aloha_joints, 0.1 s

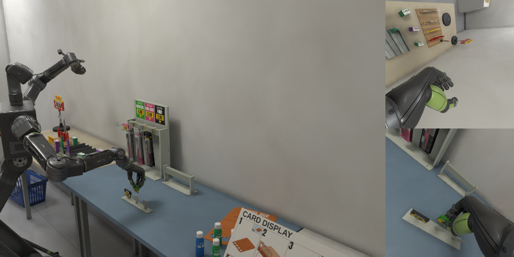R joints 33 64 -39 97 62 -53 9, 513 -363 101, 1 0 -100, 97 26 1, 3, tips 16 37 125, 21 55 126, 4 54 125, -12 52 122, -27 52 109. L joints 135 62 -96 96 40 -115 -151, 458 531 647, 71 69 15, 30 -48 83, 28, tips 15 -25 124, 21 -68 125, 4 -68 125, -13 -69 121, -27 -70 110. Torso joints 445. Base. Camera -7 -2064 863, 43 86 -26, 89 -45 -1
[2.354, 1.074, -1.668, 1.679, 0.691, -2.002, -2.628, 0.29, 0.015, -0.025, 0.124, 0.021, -0.068, 0.125, 0.004, -0.068, 0.125, -0.013, -0.069, 0.121, -0.027, -0.070, 0.110, 0.574, 1.111, -0.672, 1.686, 1.085, -0.924, 0.161, 0.03, 0.016, 0.037, 0.125, 0.021, 0.055, 0.126, 0.004, 0.054, 0.125, -0.012, 0.052, 0.122, -0.027, 0.052, 0.109, 0.445, 0.000, 0.000, 0.000]

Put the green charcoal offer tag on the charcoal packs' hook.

[2.354, 1.075, -1.668, 1.679, 0.691, -2.002, -2.628, 0.29, 0.015, -0.025, 0.124, 0.021, -0.069, 0.125, 0.004, -0.068, 0.125, -0.013, -0.069, 0.121, -0.027, -0.071, 0.110, 0.655, 1.059, -0.669, 1.739, 1.077, -1.030, 0.215, 0.00, 0.016, 0.049, 0.121, 0.021, 0.048, 0.123, 0.004, 0.053, 0.124, -0.013, 0.051, 0.121, -0.028, 0.051, 0.109, 0.445, 0.000, 0.000, 0.000]
